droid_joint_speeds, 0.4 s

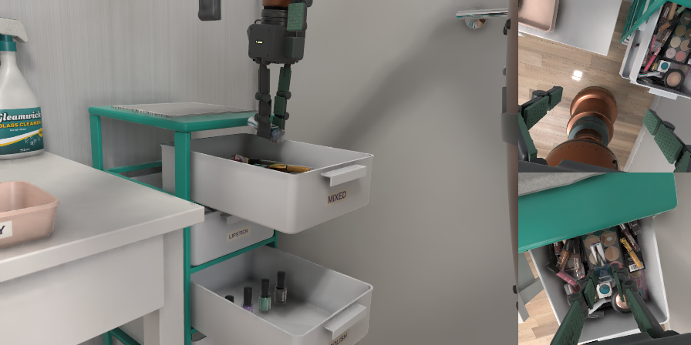R joints 112 58 -108 99 104 -66 58, 688 -219 846, 7 -4 -100, 0 -100 4, 30. L joints 107 46 -70 94 -74 97 -107, 510 18 1002, 0 0 -100, 0 -100 0, 138. Torso joints 267. Camera 128 429 956, 65 -72 -23, -74 -68 3

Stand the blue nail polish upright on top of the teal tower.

[0.18, 0.23, -0.23, 0.57, -0.91, 0.25, 0.85, 1.00, -0.01, 0.00, 0.00, 0.00, 0.00, 0.00, 0.00, 0.00, 0.003]
